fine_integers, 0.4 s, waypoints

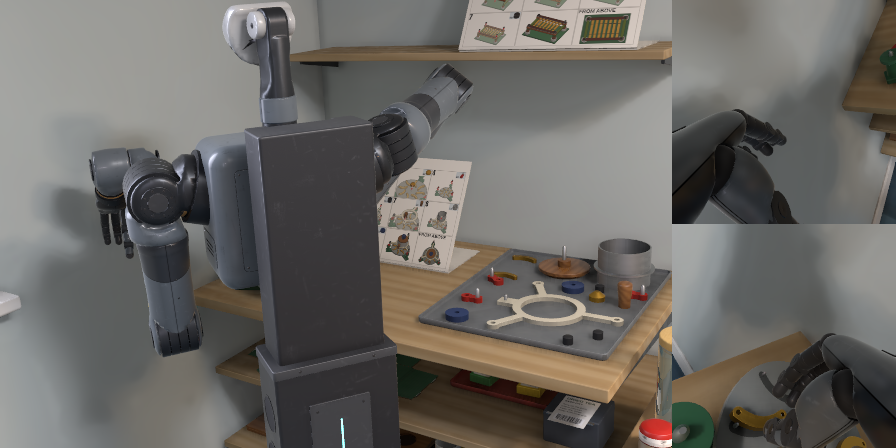R 498 -140 888, 1 7 -100, 52 85 7, 22, tips 17 27 124, 25 66 125, 6 66 124, -13 40 67. L 434 259 1027, 0 0 -100, -100 0 0, 96, tips 17 13 122, 29 -106 123, 6 -107 125, -18 -107 121. Base. Camera -1263 365 1530, 91 -31 -29, -35 -94 -7
49797,-14038,88780,-8475,-30175,-1122,2188,1714,2730,12402,2522,6579,12480,560,6557,12411,-1312,4041,6651,43357,25858,102742,-22210,22213,13,9600,1689,1267,12195,2906,-10601,12348,560,-10693,12458,-1799,-10700,12100,0,0,0

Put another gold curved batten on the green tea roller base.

50079,-14118,88917,-832,-31146,-1082,2218,1712,2743,12402,2556,6624,12421,560,6563,12408,-1315,4047,6654,43358,25876,102731,-22217,22216,2,9600,1689,1266,12195,2906,-10601,12348,560,-10693,12458,-1799,-10700,12100,-1,-2,-2
